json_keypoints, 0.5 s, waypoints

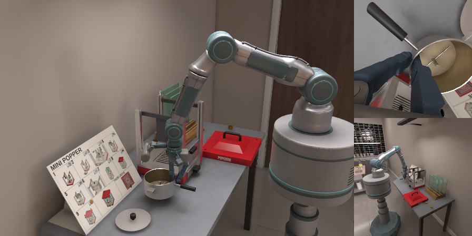R 457 362 88, 0 0 -100, 77 63 0, 5. Base. Camera -417 1404 959, 59 -71 -39, -77 -64 0
{"arm": {"points": [456.9, 362.1, 208.1, 447.0, 354.4, 88.1, 466.5, 370.4, 88.1]}, "base": [0.0, 0.0, 0.000]}

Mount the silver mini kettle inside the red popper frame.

{"arm": {"points": [486.8, 350.2, 382.7, 481.6, 343.0, 262.6, 494.7, 358.3, 262.8]}, "base": [-0.1, -0.1, 0.000]}
